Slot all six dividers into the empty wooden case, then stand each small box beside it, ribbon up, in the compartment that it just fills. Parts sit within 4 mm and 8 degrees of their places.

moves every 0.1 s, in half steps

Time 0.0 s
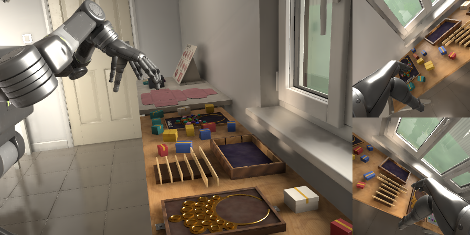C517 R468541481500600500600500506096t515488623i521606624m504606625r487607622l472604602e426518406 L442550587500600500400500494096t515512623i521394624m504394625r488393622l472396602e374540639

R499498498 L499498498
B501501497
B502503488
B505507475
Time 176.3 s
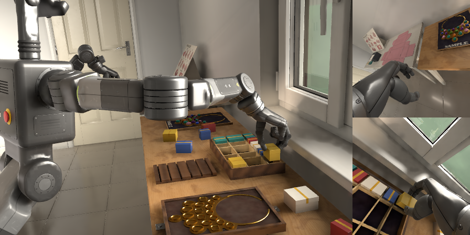C517 R566597488500600500599500514030t515524624i523569625m506569625r490542556l478542551e492538424 L415574644500600500429500430047t515484625i524422625m506422626r490460566l478461559e336574622

hold
R496496501
hold
R496496501
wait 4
R497498500502498499500
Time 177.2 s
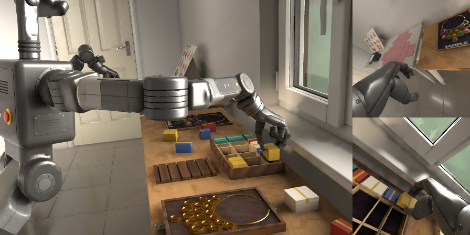C517 R566597488500600500599500514030t515524624i523569625m506569625r490542556l478542551e492538424 L415574644500600500429500430047t515484625i524422626m506422626r490460566l478461559e336574622

R496502501
R496504501
R497506500
R498506501
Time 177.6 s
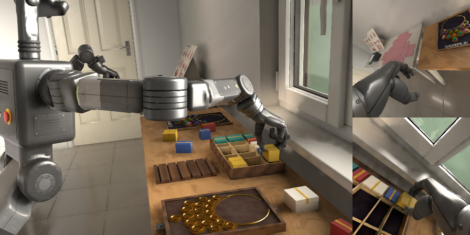C517 R565598488500600501599499514030t515524624i523569625m506569625r490542556l478542551e491538423 L415574644500600500429500430047t515484625i524422626m506422626r490460566l478461559e336574622

R497506500
R497508500
R497508500
R497508500
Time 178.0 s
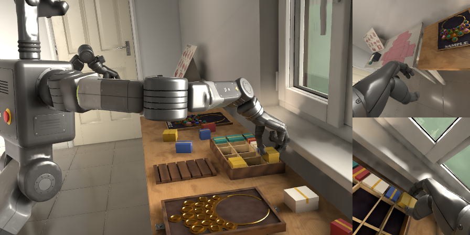C517 R565600488500600500599500514030t515524624i523569625m506569625r490542556l478542551e492538423 L415574644500600500429500430047t515484625i524422626m506422626r490460566l478461559e336574622

R497508500
R499510498
R500510500
R498508501t499508498i500496499r500501500
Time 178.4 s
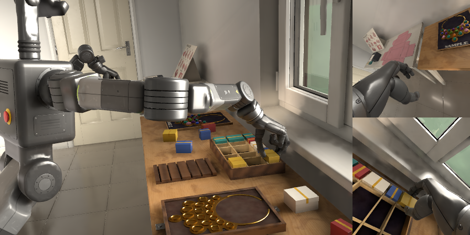C517 R566603488500600500599500514030t515524624i523569625m506569625r490542556l478542551e492539424 L415574644500600500429500430047t515484625i524422625m506422626r490460566l478461559e336574622

R497508500
R497504500
hold
hold
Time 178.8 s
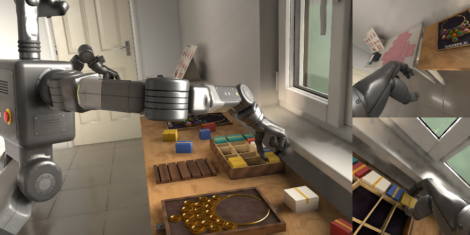C517 R565604488500600501599499514030t514524624i524569625m506569625r490543556l478542551e492539424 L415574644500600500429500430047t515484625i524422626m506422626r490460566l478461559e336574622

Rt500506499i500498500m500497499
R497496500t500501500i500499500m500499500
R497494500t500499500i500501500m500501500
Rt500498500i500501500m500502500
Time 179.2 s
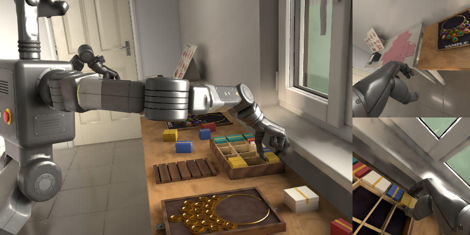C517 R565604488500600500599500514033t514523624i524570625m506570625r490543556l478542551e492539424 L415574644500600500429500430047t515484625i524422625m506422626r490460566l478461559e336574622

R497492500t500498500i500502500m500502500
R499486498t500498500i500503500m500503500
R499464498m500502500
R500446490500504497500m500502500r500499502l500499503
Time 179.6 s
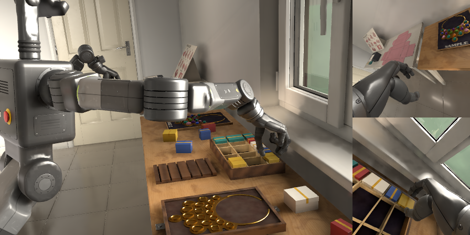C517 R566600488501600501599499514037t514521624i524573625m506573625r490543556l478542551e492539423 L415574644500600500429500430047t515484625i524422626m506422626r490460566l478461559e336574622

R505446454499518498500t501499500r500498506
R512458412500534500500t501497500i500502500m500502500r500499505l500498506
R516476381501548502500t501495500i500504500m500504500r500499503
R518490370500552500500i500504500r500500502l500500503
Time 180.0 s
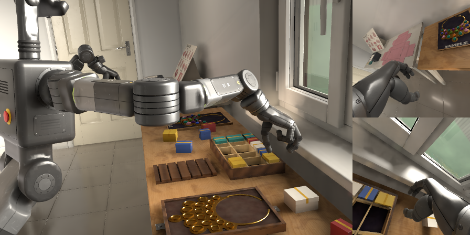C517 R568593470501600501599499489044t515517624i524576625m506576625r490541562l478539557e487538417 L415573644500600500429500430047t515484625i524422625m506422626r490460566l478461559e336574622

R520498363498554501500r500500502l501500502
R520496363498554501500r500500502
R520496366500554500500r500500502l501499502
R518498367500554500500r500500502
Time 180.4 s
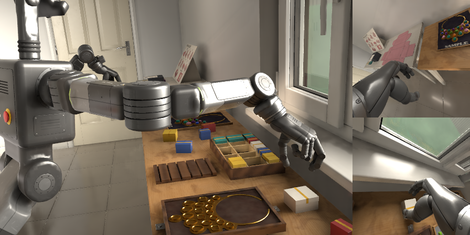C517 R573593441500600501588500452047t515516624i524577625m506578625r490541564l479539559e483539413 L415574644500600500429500430047t515484625i524422625m506422626r490460566l478461559e336574622

R518498367500554500500
R520496366497554500500r500500502
R518498367497554500500r500499501
R517502378500550500500
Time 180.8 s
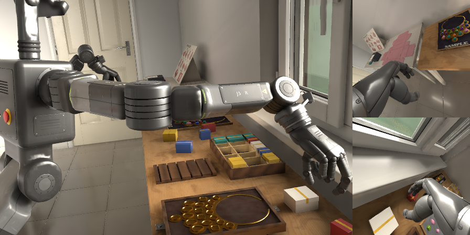C517 R577593414500600500563500423047t515516624i524577625m506578625r490540566l479539559e483538413 L415573644500600500429500430047t515484625i524422625m506422626r490460566l478461559e336574622

R514510398500542500500
R512516422499532498500
R507522452497520500500
R504522472497512500500
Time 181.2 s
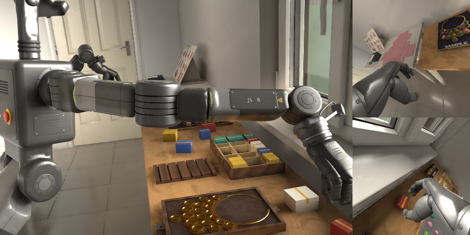C517 R579598399500600500546501411047t515516624i524577625m506578625r490540566l479539559e488539418 L415573644500600500429500430047t515484625i524422625m506422626r490460566l478461559e336574622

R500516490
R499510498
hold
hold
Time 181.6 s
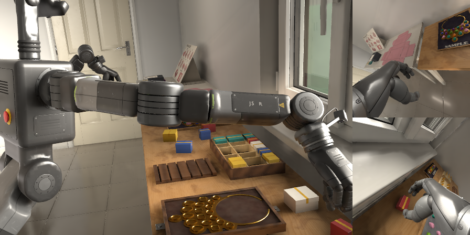C517 R579600399500600500545500411047t515516624i524577625m506578625r490540566l479539559e489540420 L415574644500600500429500430047t515484625i524422625m506422626r490460566l478461559e336574622

hold
R498506501502502499500
R500516503502504499500
R500524503
R498526501t500503500i500497500m500497500
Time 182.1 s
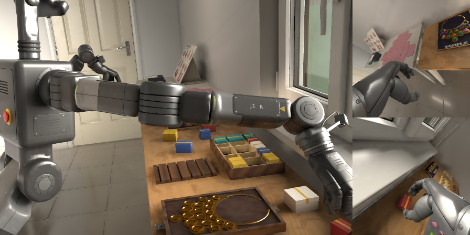C517 R579603399500600500544500410047t515516624i524577625m506578625r490540566l479539559e490540421 L415574644500600500429500430047t515484625i524422626m506422626r490460566l478461559e336574622

R498522501t500505500i500495500m500495500
R497516500t500505500m500495500
Rt500504500i500495500m500495500
R497500500t500501500i500499500m500499500
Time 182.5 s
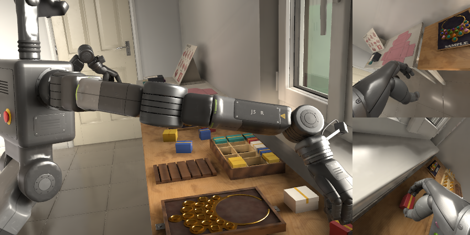C517 R579607399500600500544500410040t515519624i524574625m506574626r490540566l479539559e490541422 L415573644500600500429500430047t515484625i524422626m506422626r490460566l478461559e336574622

Rt500506499i499498500m500497499r500501499l500501499
Rt501509498i499497499r500500497l501500497
Rm500497499
R498486501t501509499i500495499m500495499r500500497l501500497
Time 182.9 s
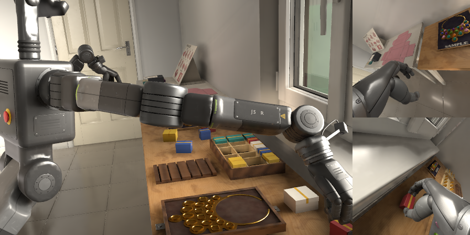C517 R579607399500600500544500410038t515520624i523573625m506573625r491540563l479539557e490541422 L415574644500600500429500430047t515484625i524422625m506422626r490460566l478461559e336574622

R498464501r500500497l500500497
R492436513500496500500t500508499
R483412538500490500500r499500497l500500498
R469420573500480500500r499500497l500501498
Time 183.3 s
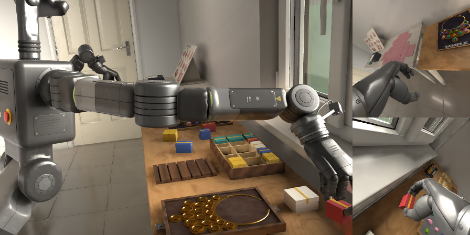C517 R578594404500600500548500412038t515520624i524573625m507573625r490540560l479539554e487539418 L415573644500600500429500430047t515484625i524422626m506422626r490460566l478461559e336574622

R458454608500468500500
R449486633500460500500r500501498l500501498
R446498642500460500500
R443500645501460502500
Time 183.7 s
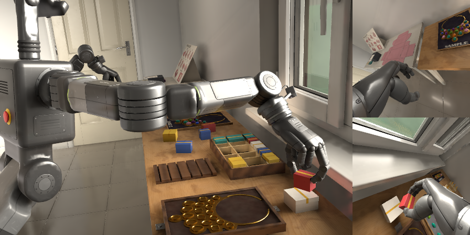C517 R568591431501600500569499428038t515520624i524572625m507573625r490541557l478540552e481538410 L415573644500600500429500430047t515484625i524422625m506422626r490460566l478461559e336574622

R444500643501460502500i500496500r500501499l500501499
R443500642501458502500
R444500646501458502500
R444500643501458502500r500501499l500501500
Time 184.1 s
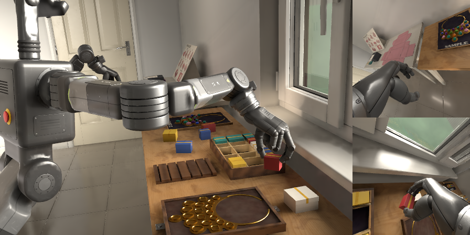C517 R557591459501600500587499450038t515520624i524573626m507573625r490541557l478541551e482538412 L415573644500600500429500430047t515484625i524422625m506422626r490460566l478461559e336574622

R446500642500458503500
R445498641501460502500
R446498642500460500500e541502549
R446498639500460500500e543498555
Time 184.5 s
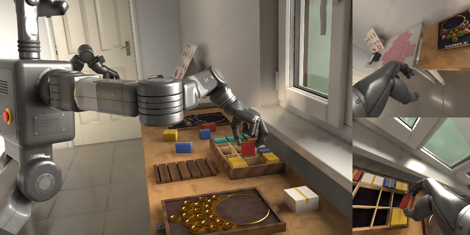C517 R548591485500600500597500474038t515520624i524573626m507573625r490542556l478542551e489539420 L415573644500600500429500430047t515484625i524422625m506422626r490460566l478461559e336574622

R446496639500460500500e546494568
R447498637501460502500e544500572
R448500631501462502500e539502573
R455508608501468502500e532504566
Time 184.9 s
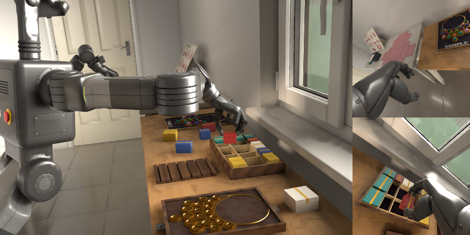C517 R536592516500600499600500505038t515520624i524573626m507573625r490542556l478542551e498539434 L415574645500600500429500430047t515484625i524422626m506422626r490460566l478461559e336574623

R468510581502476499500
R481516549502486499500
R491518522
R497516502
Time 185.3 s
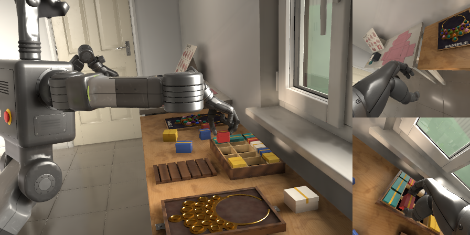C517 R533595525500600500599500513038t515520624i524573626m507573625r490542556l478542551e501540442 L415574645500600500429500430047t515484625i524422625m506422626r490460566l478461559e336574623

R498512497
R499508498
R499504498
hold
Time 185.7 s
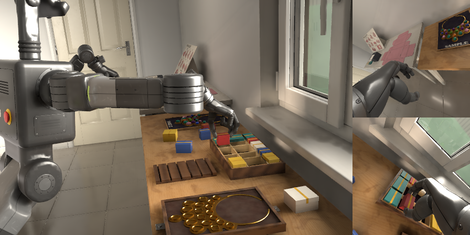C517 R533597525500600500599500513038t515520624i524573626m507573625r490542556l478542551e501540442 L415574644500600500429500430047t515484625i524422625m506422626r490460566l478461559e336574623

hold
R499498498
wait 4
R499498498
hold
hold
R497500500
R497500500503500498500
R497502500t501509499i499496499r499501500
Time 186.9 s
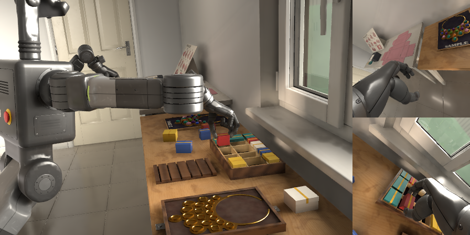C517 R533597525501600501599499513038t515520624i524573626m507573625r490542556l478542551e501541442 L415574644500600500429500430047t515484625i524422626m506422626r490460566l478461559e336574623

R499504498
R497506500
R498506501
R498508501
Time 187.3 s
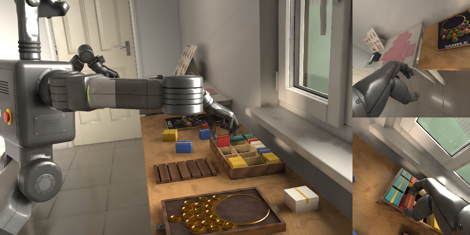C517 R533599525501600501599499513038t515520624i524573625m507573625r489543556l478542551e501541442 L415574644500600500429500430047t515484625i524422626m506422626r490460566l478461559e336574623

R499508498
R499510498
R499510498
R499510498
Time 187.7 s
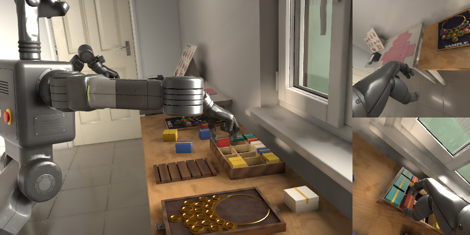C517 R533601525501600501599499513038t515520625i524573625m507573625r489543556l478542551e501542442 L415574644500600500429500430047t515484625i524422625m506422626r490460566l478461559e336574623

R499508498
R497508500
R497510500
R499510498
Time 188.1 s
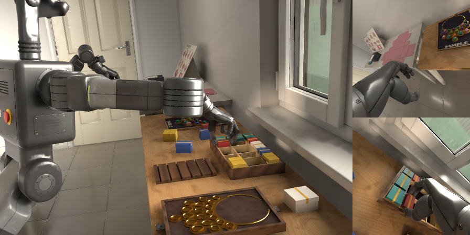C517 R533604525501600501599499513038t515520625i524573625m507573625r489543556l478542551e501543442 L415574644500600500429500430047t515484625i524422625m506422626r490460566l478461559e336574623

hold
R499498498
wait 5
R499496498t500507499m499496499
Rt500503500i500499500m500499500
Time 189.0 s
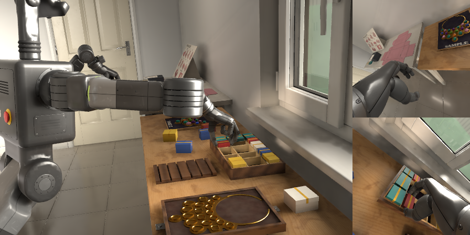C517 R533604525501600501599499513038t515520625i524573625m506573625r489543556l478542551e501543442 L415574644500600500429500430047t515484625i524422625m506422626r490460566l478461559e336574623

Rt500499500i500501500m500501500
R498496501t500499500
R498492501t500499500i500502500m500502500
R498486501t500498500i500502500m500502500
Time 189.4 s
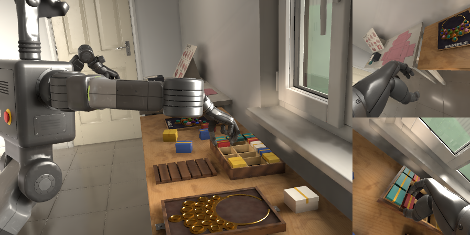C517 R533604525501600501599499513042t515518625i524574625m506575626r489543556l478542551e501543442 L415574644500600500429500430047t515484625i524422625m506422626r490460566l478461559e336574623

R498468501t500496500i500504500m500504500
R494450509t500497500i500503500r500499502l500499501
R483448545t500499500l501498503
R470462587500498500500r500498506l501498506
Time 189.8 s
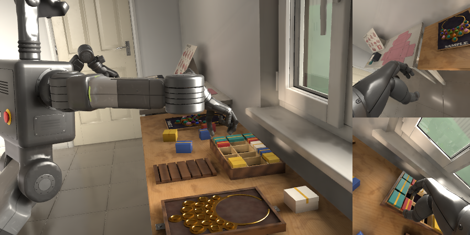C517 R531595531501600502599499513048t515515625i524578625m506578626r490542558l478541553e502541445 L415573644500600500429500430047t515484625i524422626m506422626r490460566l478461559e336574623

R464480616500496500500r500500504l500499504e525496614
R460492624497496500500r500500503l500500502e519496626
R461500621r500500502l500500502e509500626
R462504613500498500500e500506617
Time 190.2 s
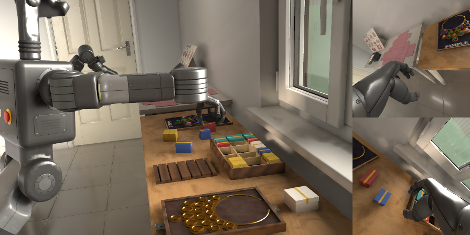C517 R524594556501600500599499515048t515515625i524578625m506578626r490541563l478540557e506541469 L415574645500600500429500430047t515484625i524422625m506422626r490460566l478461559e336574623

R468508594500498500500r500500502e493508598
R475514571500498500500r500500502l501500501e490510574
R485518544l501500501
R492520523
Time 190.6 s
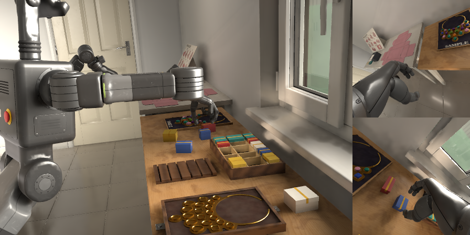C517 R519598569501600500599499516048t515515625i524578625m506578626r490541565l478540559e504542485 L414574645500600500429500430047t515484625i524422626m506422626r490460566l478461559e336574623

R496516508r500499501l500499501
R498510501
hold
Rl501500500
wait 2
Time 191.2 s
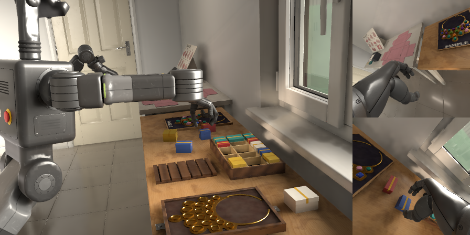C517 R519600570501600500599499517048t515515625i524578625m506578626r490540566l479539559e504544487 L414574645500600500429500430047t515484625i524422625m506422626r490460566l478461559e336574623

R500508497500498500500
R502520496
R502528496
R502528499501500502500t500503500i500497500m500496500
